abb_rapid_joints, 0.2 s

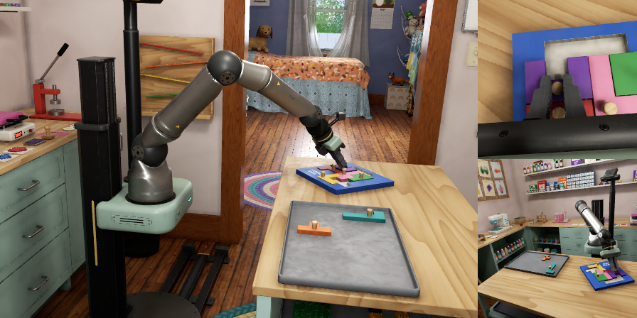R joints 22 40 53 100 -54 21 24, 656 217 45, 52 35 -78, 57 -82 0, 13. Torso joints 335. Base. Camera 564 -1468 524, -15 95 -28, 99 16 3
MoveAbsJ [22.5,40.2,53.0,100.4,-54.5,21.2,24.1], vmax, fine, tool0;
g_MoveTo 12.8;
Set_torso [335.1];
Set_base [0.0,0.0,0.0];

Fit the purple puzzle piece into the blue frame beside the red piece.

MoveAbsJ [22.2,40.1,52.5,100.8,-54.7,20.6,24.5], vmax, fine, tool0;
g_MoveTo 0.3;
Set_base [0.0,0.2,0.0];
